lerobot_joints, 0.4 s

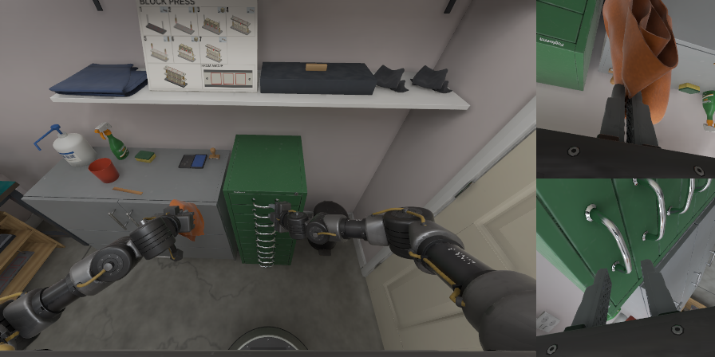R joints 52 16 -106 73 7 -32 11, 611 -15 895, 67 42 -61, -68 3 -73, 33. L joints 13 45 -43 129 -2 -80 62, 493 279 1056, 73 8 -68, -8 100 3, 5. Torso joints 943. Base. Head 0 48. Camera 129 0 1637, 67 0 -74, 0 -100 0
{"right_j1.pos": 52.2, "right_j2.pos": 15.9, "right_j3.pos": -105.6, "right_j4.pos": 72.7, "right_j5.pos": 7.4, "right_j6.pos": -32.1, "right_j7.pos": 11.4, "right_grip.pos": 30, "left_j1.pos": 13.5, "left_j2.pos": 44.7, "left_j3.pos": -43.1, "left_j4.pos": 129.4, "left_j5.pos": -2.2, "left_j6.pos": -79.5, "left_j7.pos": 62.5, "left_grip.pos": 4, "t1.pos": 942.8, "forward.pos": 0.0, "left.pos": 0.0, "turn_left.pos": 0.0, "pan.pos": 0.1, "tilt.pos": 48.1}

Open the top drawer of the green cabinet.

{"right_j1.pos": 52.2, "right_j2.pos": 15.9, "right_j3.pos": -105.6, "right_j4.pos": 72.7, "right_j5.pos": 7.4, "right_j6.pos": -32.1, "right_j7.pos": 11.4, "right_grip.pos": 30, "left_j1.pos": 13.5, "left_j2.pos": 44.7, "left_j3.pos": -43.1, "left_j4.pos": 129.3, "left_j5.pos": -2.2, "left_j6.pos": -79.5, "left_j7.pos": 62.5, "left_grip.pos": 6, "t1.pos": 942.8, "forward.pos": 0.0, "left.pos": 0.0, "turn_left.pos": 0.0, "pan.pos": 0.1, "tilt.pos": 48.1}
